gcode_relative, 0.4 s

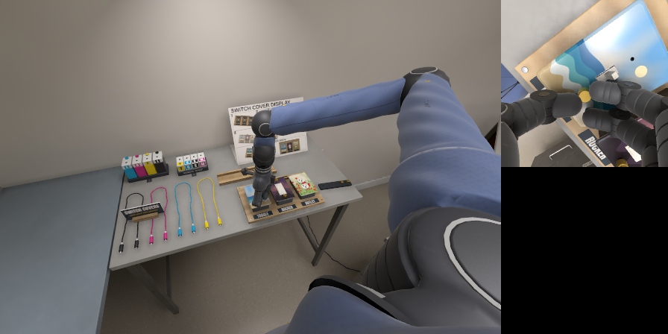R 578 -385 923, 1 0 -100, 60 -80 0, 3, tips 0 -14 158, 15 13 160, -15 9 159. Base. Head -32 43. Camera 126 -52 1639, 62 -38 -69, -53 -85 0

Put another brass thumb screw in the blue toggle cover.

G91 G1 X-0.7 Y0.0 Z-1.4 A0.0 B0.0 C0.0 S0.1
